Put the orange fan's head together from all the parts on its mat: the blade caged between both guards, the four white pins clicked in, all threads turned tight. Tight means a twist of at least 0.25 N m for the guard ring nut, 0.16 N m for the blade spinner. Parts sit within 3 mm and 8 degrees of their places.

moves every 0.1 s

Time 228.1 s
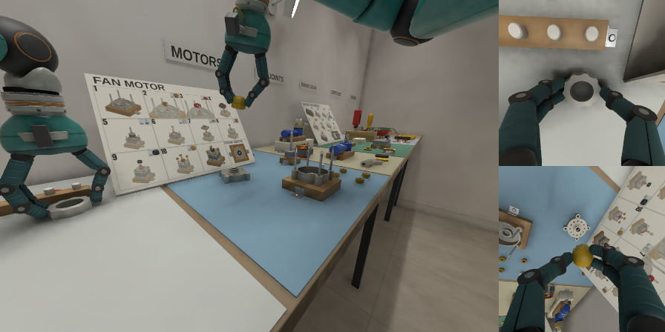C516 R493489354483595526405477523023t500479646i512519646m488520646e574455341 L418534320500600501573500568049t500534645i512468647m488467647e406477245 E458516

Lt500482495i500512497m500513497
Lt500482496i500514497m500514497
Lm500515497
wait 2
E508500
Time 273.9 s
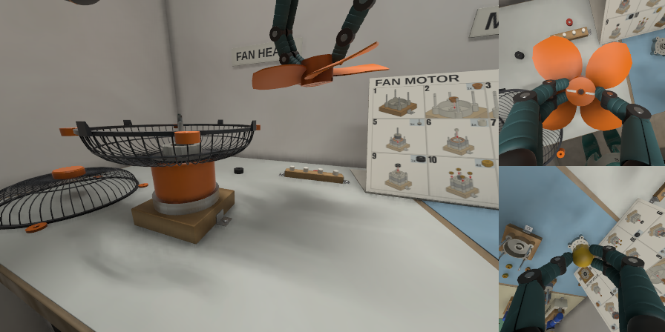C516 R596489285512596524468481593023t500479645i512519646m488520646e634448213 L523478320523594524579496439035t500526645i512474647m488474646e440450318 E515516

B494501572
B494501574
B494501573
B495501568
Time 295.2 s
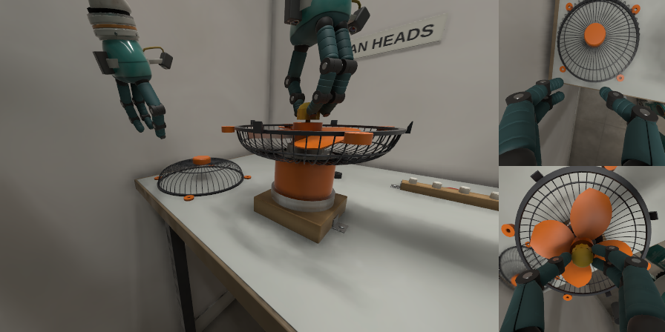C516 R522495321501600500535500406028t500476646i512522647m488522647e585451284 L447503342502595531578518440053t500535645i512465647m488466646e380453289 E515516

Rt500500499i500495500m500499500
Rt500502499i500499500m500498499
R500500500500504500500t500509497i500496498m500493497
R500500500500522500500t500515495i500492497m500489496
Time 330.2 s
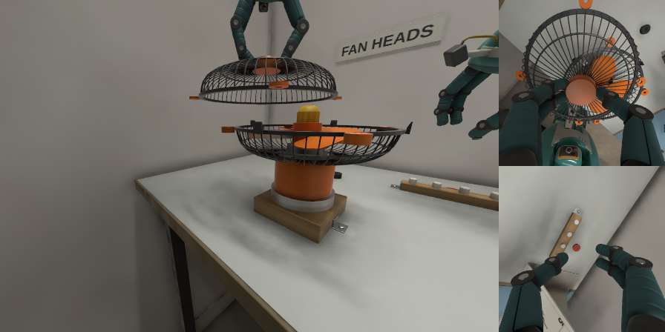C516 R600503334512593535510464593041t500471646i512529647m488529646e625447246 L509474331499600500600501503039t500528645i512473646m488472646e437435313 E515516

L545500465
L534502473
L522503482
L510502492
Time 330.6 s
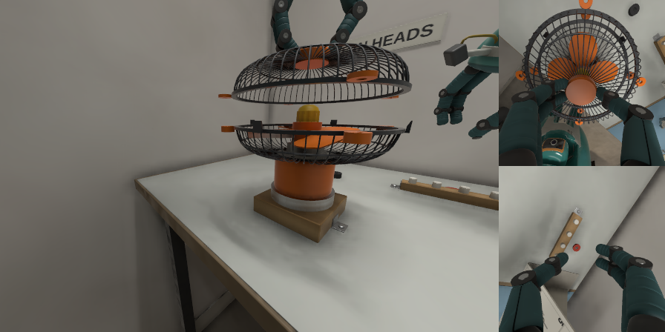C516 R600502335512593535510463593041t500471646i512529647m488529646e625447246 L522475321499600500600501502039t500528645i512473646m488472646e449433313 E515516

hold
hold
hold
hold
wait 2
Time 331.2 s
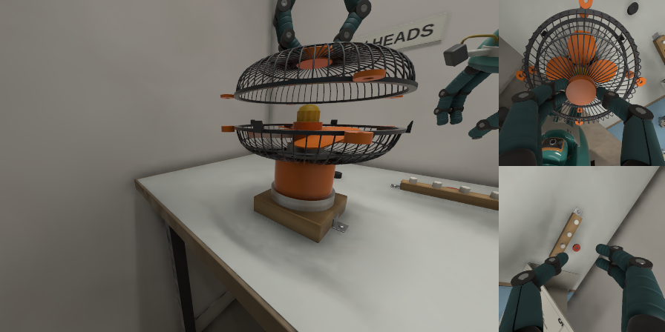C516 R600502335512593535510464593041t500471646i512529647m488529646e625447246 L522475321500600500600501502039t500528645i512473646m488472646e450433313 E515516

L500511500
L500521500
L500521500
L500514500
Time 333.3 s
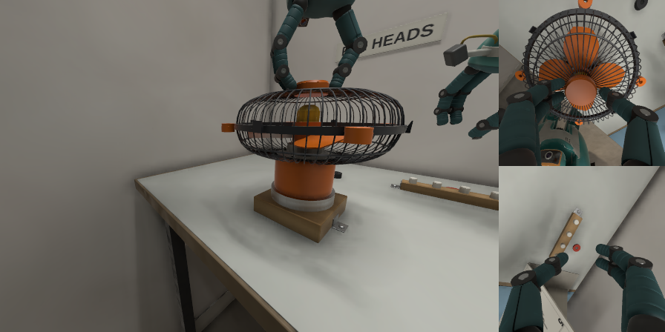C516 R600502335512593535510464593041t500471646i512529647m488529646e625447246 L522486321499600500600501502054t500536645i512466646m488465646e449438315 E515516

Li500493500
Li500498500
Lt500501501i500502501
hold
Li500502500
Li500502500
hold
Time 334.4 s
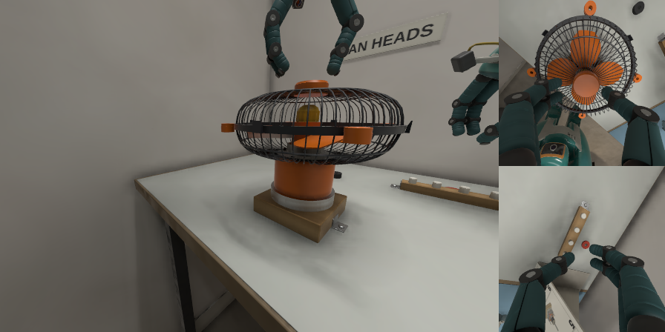C516 R604507331508597524525475594019t500482646i512518647m488519646e625448246 L518479321499600501600500503058t500539646i512463647m488463646e447435314 E515516

R525531480483521511500t500517493i500486495m500487496 L445494504505500500500
R524536481483520509500t500503499i500497499m500498500 L439499504505500501500e440498494
R519534486487515506500t500514494i500488496m500489496 L439502504505500501500e440499489
R510527492493508503500t500493503i500504502m500502502 L440505503505500501500e441502485
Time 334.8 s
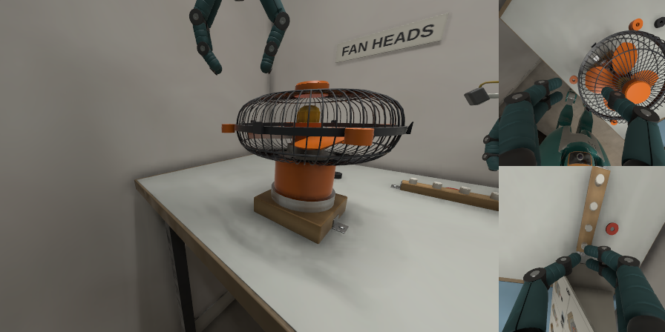C516 R613522323500600501550499587001t500492641i512510644m488512644e625454249 L492479323499600509600501503058t500538646i512463647m488463646e423434311 E515516

R504517496t500503499i500497499m500496499 L440511503505500501500
R501506500t500491505i500506503m500504503 L441515503505500501500
R500502500500500500500t500495503 L443521503505500501500
L444524503505500501500
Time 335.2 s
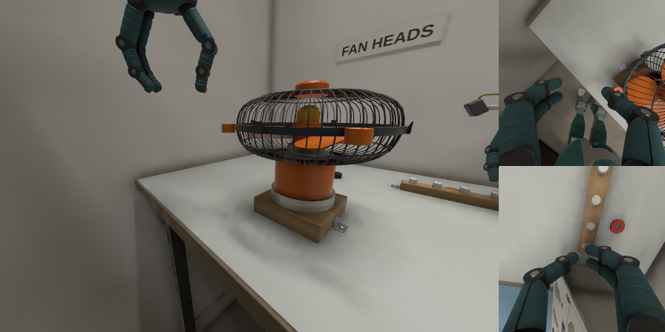C516 R614525322500600500551500586011t500485645i512514646m488514647e625456249 L467486324498599517600501503058t500538646i512463647m488463646e398439301 E515516

R500500500 L445526503505500501500
Rt500499500m500501500 L445526503505500501500
L446525503505500501500
L449524503504500500500
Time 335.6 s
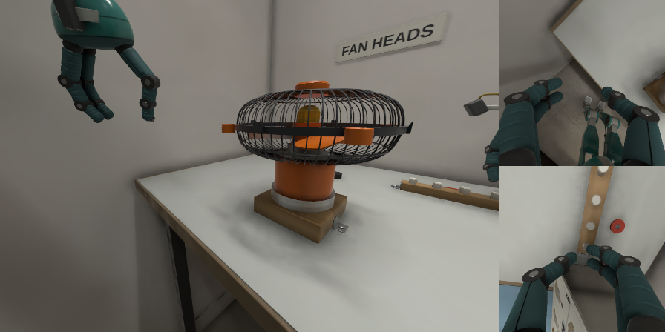C516 R614525323500600500551500586013t500484646i512515647m488515647e625456249 L444497325498597524600502503058t500538646i512463647m488463646e378443284 E515516

L458520502503500500500
L470514501503500501500
L483508501
L493503501
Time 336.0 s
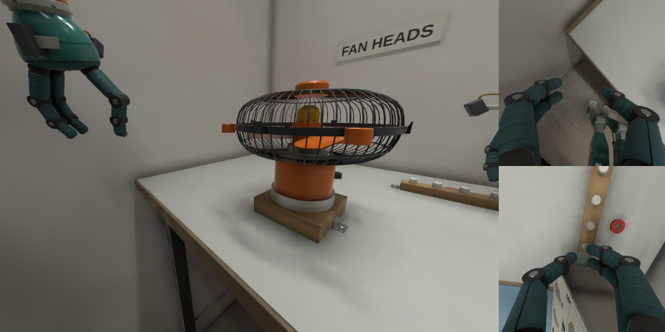C516 R614525323500600500551500586014t500484646i512515647m488515647e625456249 L432503326497596527600502503058t500538646i512463647m488463646e371444270 E515516

L499501500500500500500
L500500500
hold
R500503502
R500510505
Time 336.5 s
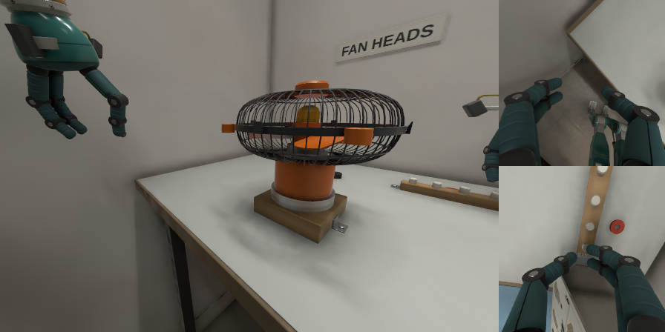C516 R614526323500600500551500586014t500484646i512515647m488515647e625456250 L432503326497596527600502503058t500538646i512463647m488463646e371444270 E515516

R501515505
R501514503
R500512501
R500511500
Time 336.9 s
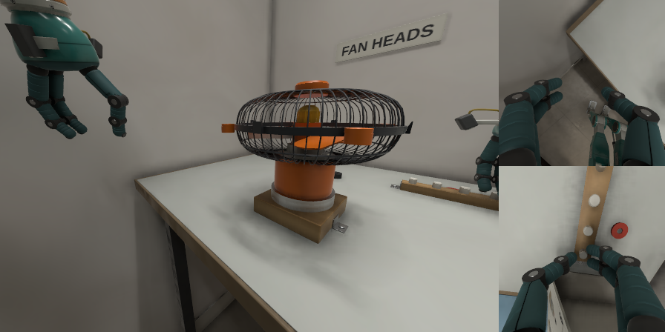C516 R614532324500600500551500586014t500484646i512515647m488515647e624459251 L432503326497596527600502503058t500538646i512463647m488463646e371444270 E515516

R500509500e499500502
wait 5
Ri500502501
hold
Rm500501501
hold
Ri500503501m500502501
Rt500505500i500496500m500496500
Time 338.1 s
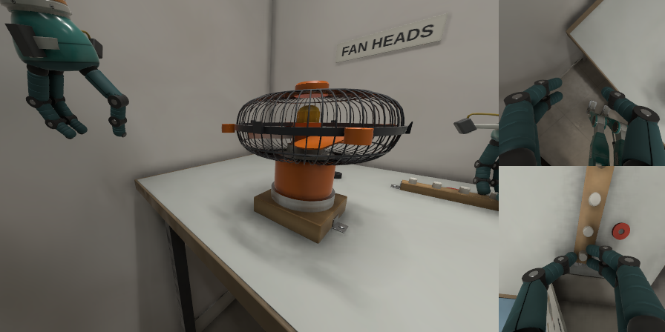C516 R614533324500600500551500586013t500484646i512514647m488514647e624458252 L432503326497596527600502503058t500538646i512463647m488463646e371444270 E515516

R500501499i500495500m500495500
R500500499t500505500
Rt500501500i500495500m500495500
Ri500495500m500495500
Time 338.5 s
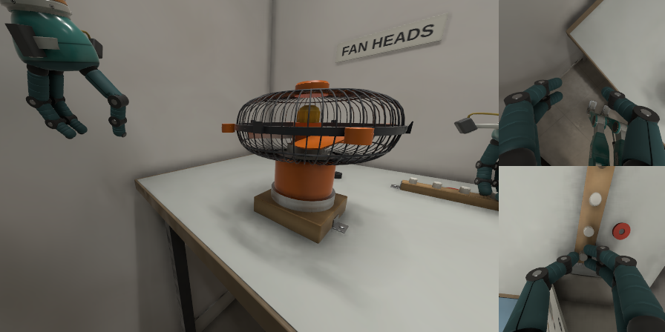C516 R614533324500600500551500586006t500488646i512510647m488510647e624458251 L432503326497596527600502503058t500538646i512463647m488463646e371444270 E515516

Ri500499500m500495500
Rt500504498i500498499m500499499
Rt500508497i500497498m500498498
Rt500509497i500495498m500497498
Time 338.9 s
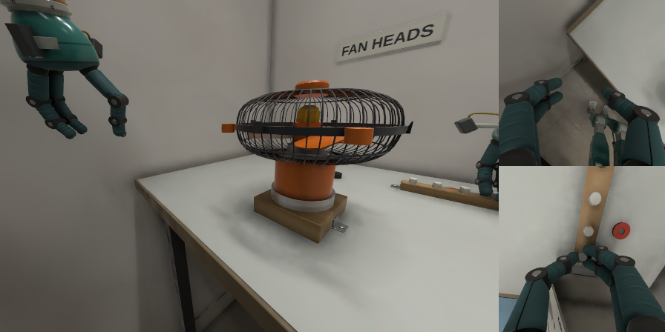C516 R614533324500600500551500586004t500488646i512509647m488509647e624458251 L432503326497596527600502503058t500538646i512463647m488463646e371444270 E515516

Ri500495498
R500498500t500506498i500496499m500498499
R500489500
R499476500t500505498
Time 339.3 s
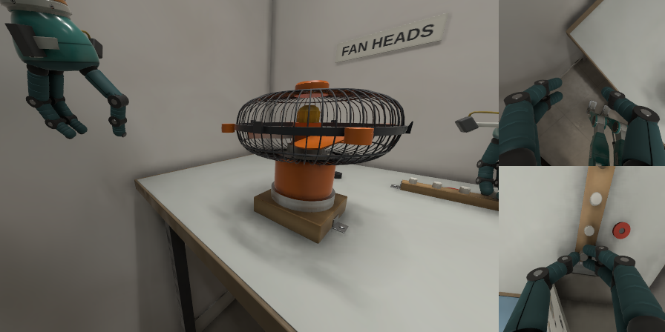C516 R614531324500600500551500586003t500489646i512510647m488509646e624458251 L432503326497596527600502503058t500538646i512463647m488463646e371444270 E515516

R495459500m500497499
R488448499502500499500
R472449498505500498500
R456457496507499498500e497479494
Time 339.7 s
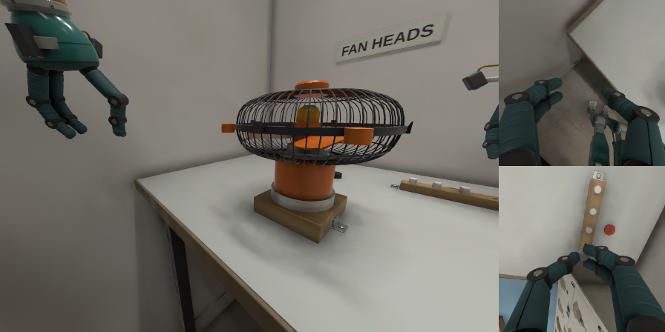C516 R608511324501600504550496586003t500489646i512510647m488509646e625450249 L432503326497596527600502503058t500538646i512463647m488463646e371444270 E515516

R447463496507499498500e495480499
R444465497506499499500e491481506
R444467498502499500500i500495498
R444466498498499501500
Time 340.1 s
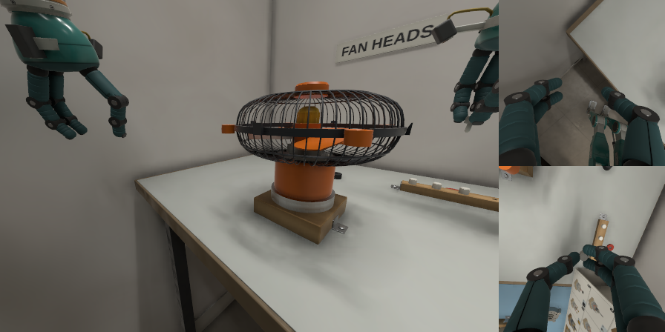C516 R585496322503599512549488586003t500489646i512510647m488509646e621442251 L432503326497596527600502503058t500538646i512463647m488463646e371444270 E515516

R444467498495499502500
R444469498492499503500t500505498
R446481498491499503500e468486529
R451496499492499502500
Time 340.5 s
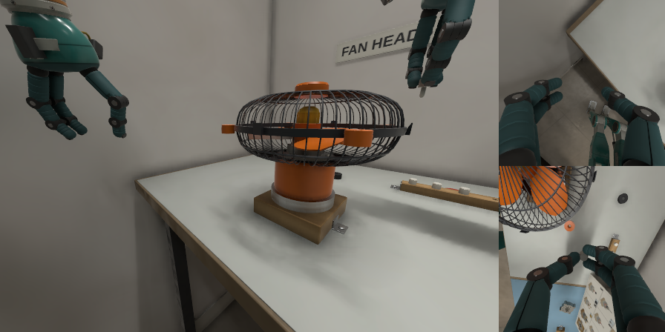C516 R561484321500600502548498588003t500489646i512509647m488509646e609436263 L432503326497596527600502503058t500538646i512463647m488463646e371444270 E515516

R469511499
R488519500498500501500
R499514500
R501505500500500501500
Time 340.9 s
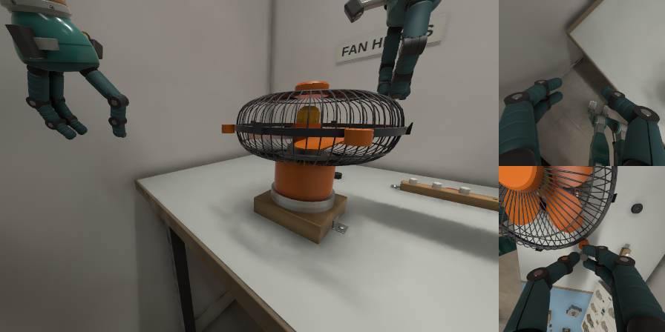C516 R553489320499600497548503588003t500489646i512509647m488509646e604438268 L432503326497596527600502503058t500538646i512463647m488463646e370444270 E515516

hold
hold
hold
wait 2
R500505500501500500500t500507497i500493497m500495499
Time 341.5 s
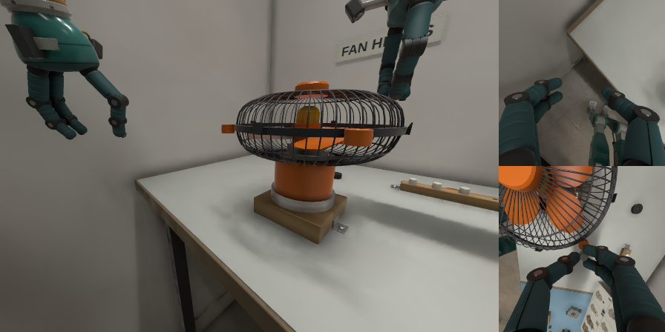C516 R553490320498600498548503588003t500489646i512509647m488509646e605438267 L432503326497596527600502503058t500538646i512463647m488463646e371444270 E515516

R500509500t500508496m500495498
R500511500502500499500t500509496m500494498
R499511500502500499500
R499510500
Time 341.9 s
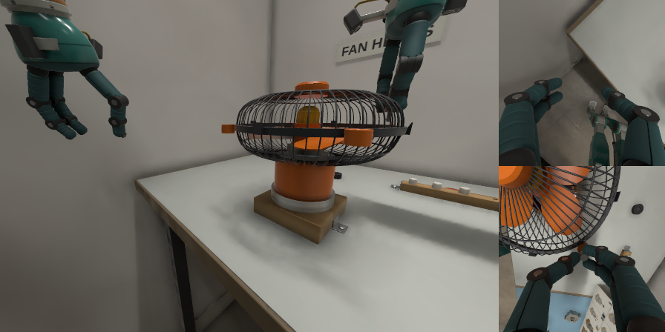C516 R553494320499600500548500588002t500490645i512509647m488508646e606440267 L432503326497596527600502503058t500538646i512463647m488463646e371444270 E515516

R500510500i500493497
R500510500
R500510500m500494497
R500509500t500509496i500492497m500493497
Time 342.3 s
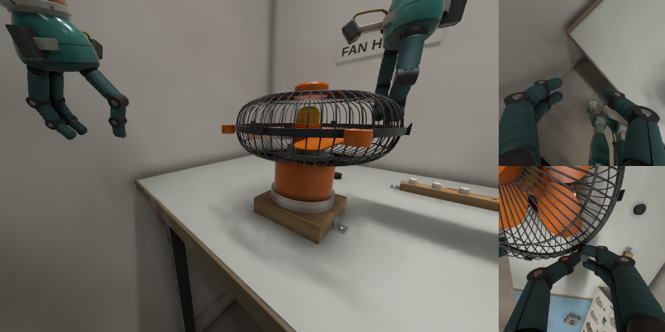C516 R553497320499600501548500588001t500490645i512508646m488508646e606441268 L432503326497596527600502503058t500538646i512463647m488463646e371444270 E515516

hold
hold
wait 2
R501503500t500507497i500494498m500495498
R501502501t500501499i500500499m500501499
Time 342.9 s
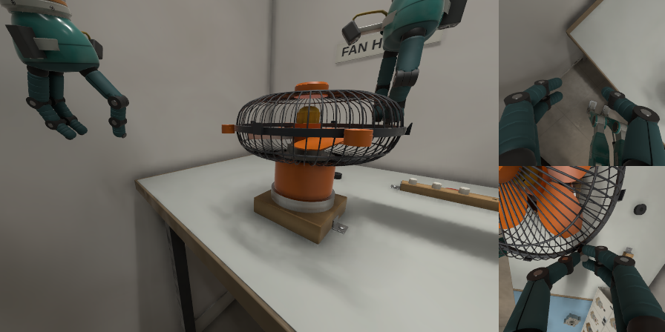C516 R553497320499600501548500588001t500490645i512508646m488508646e606442268 L432503326497596527600502503058t500538646i512463647m488463646e371444270 E515516

R501501501t500493500i500507500m500508500
R501498502t500491501i500509501m500510501
R502492503497500502500t500490501i500510501m500510501
R503486505493500504500t500495501
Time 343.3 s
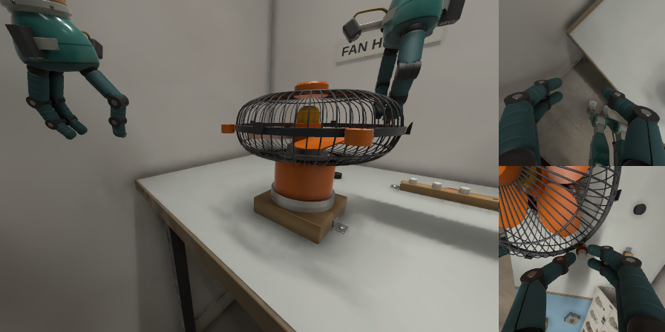C516 R553495321497600497548504588019t500481646i512517647m488517646e606441268 L432503326497596527600502503058t500538646i512463647m488463646e371444270 E515516

R507488511491500504500t500498500i500503500m500502500
R510493516492500503500
R508498511495500502500i500499500
hold
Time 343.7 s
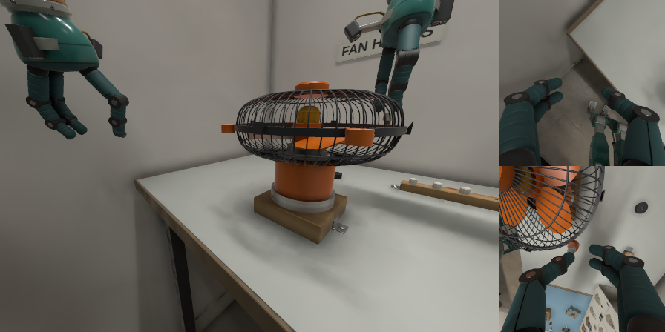C516 R556493326493599488547514587021t500481645i512519647m488518646e602442271 L432503326497596527600502503058t500538646i512463647m488463646e371444270 E515516

R500500500
hold
hold
hold
hold
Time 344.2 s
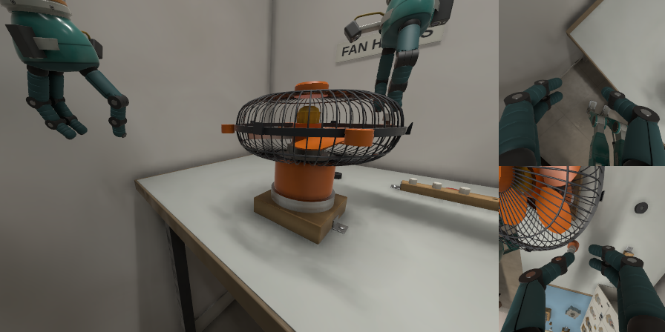C516 R556493326493599488547514587020t500481645i512518647m488518646e602442271 L432503326497596527600502503058t500538646i512463647m488463646e371444270 E515516

R500503500
R500506501
R500508501
R500508501
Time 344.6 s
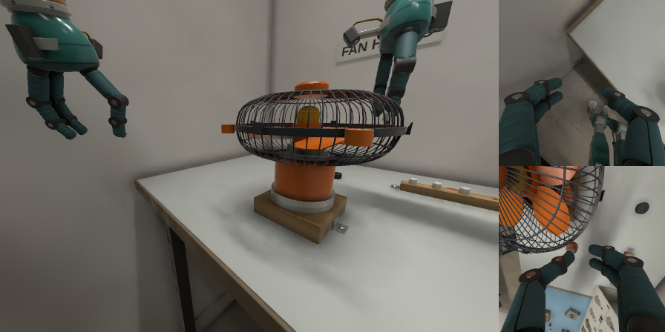C516 R556495326493599488547514587020t500481645i512518647m488518646e602443272 L432503326497596527600502503058t500538646i512463647m488463646e371444270 E515516

R500508500
R501511500e501501500
R501513500t500500501
R501515500
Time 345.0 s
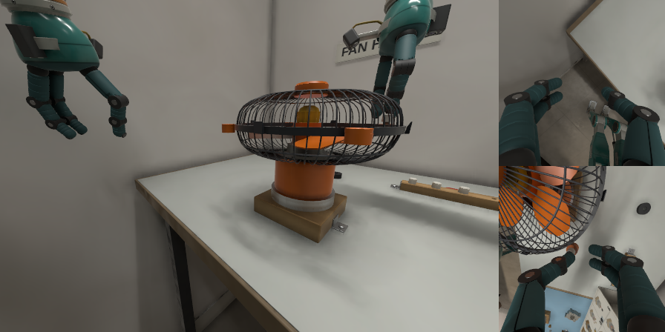C516 R556496326493599488547514587020t500481645i512518647m488518646e602443272 L432503326497596527600502503058t500538646i512463647m488463646e371444270 E515516

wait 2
Rt500499502
hold
Rt500498502
Rt500498502
R502509501t500502502i500497500m500497500
R502496501t500508498i500493498m500493498
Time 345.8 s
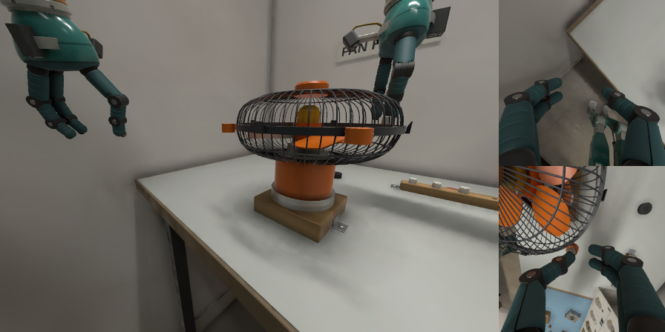C516 R556496326493599487547515587018t500482646i512517647m488517646e602443272 L432503326497596527600502503058t500538646i512463647m488463646e371444270 E515516

R502481501t500522490i500482493m500483493
R506463500503500499500t500534479i500472486m500473487
R514459500505500499500t500494502i500504502m500503502
R531488501507500497500t500485507
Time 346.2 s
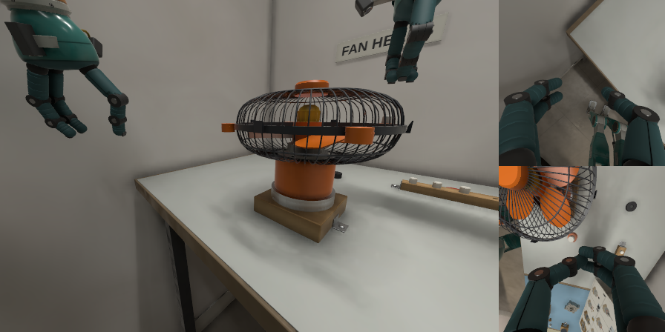C516 R561482327494600492547510587000t500496640i512506643m488506643e603438270 L432502326497596527600502503058t500538646i512463647m488463646e371444270 E515516

R547522503509501496500e529506476
R554540504509501496500i500506502
R554541503508501497500
R553542503504501498500
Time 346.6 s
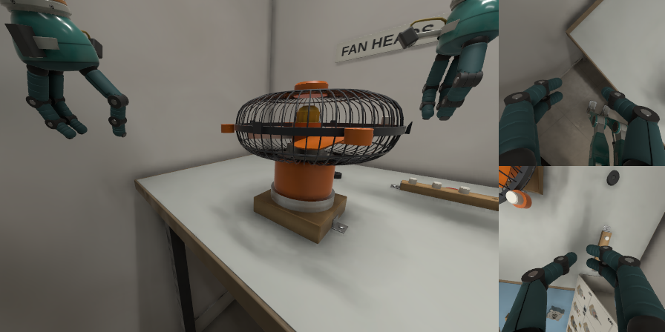C516 R583499328499600504549497587013t500484645i512515647m488514646e615444260 L432503326497596527600502503058t500538646i512463647m488463646e370444270 E515516

R552541504501501499500
R552543505498501499500
R549544505496501500500e505519499
R534545504497501500500e502518502
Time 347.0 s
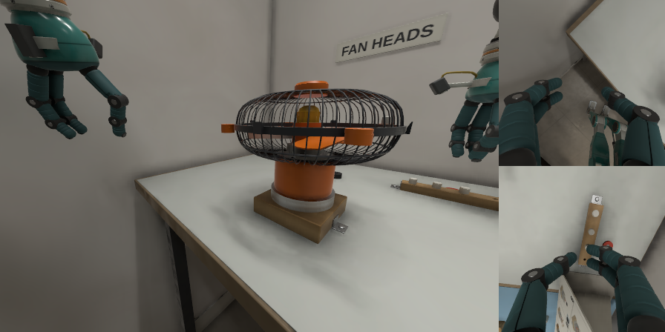C516 R604517330499600501550500586014t500484645i512515647m488514646e620452257 L432503326497596527600502503058t500538646i512463647m488463646e370444270 E515516

R518545502e501518504
R507535500
R502522500
R499515500500500500500
